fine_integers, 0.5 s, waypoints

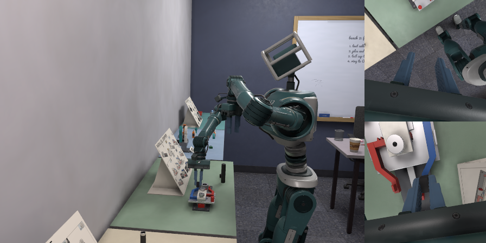R 456 45 72, 0 27 -96, 100 1 1, 13. L 294 202 388, 0 0 -100, -70 -71 0, 36. Base. Camera 314 1651 703, 14 -97 -19, -99 -14 1
45622,4479,7163,-20639,-20865,-2957,1340,29353,20249,38782,-29060,11916,-22,3621,0,0,0

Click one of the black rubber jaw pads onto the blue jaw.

45614,4408,5592,-20637,-20869,-2950,0,29354,20248,38782,-29059,11916,-22,3621,3,-3,1
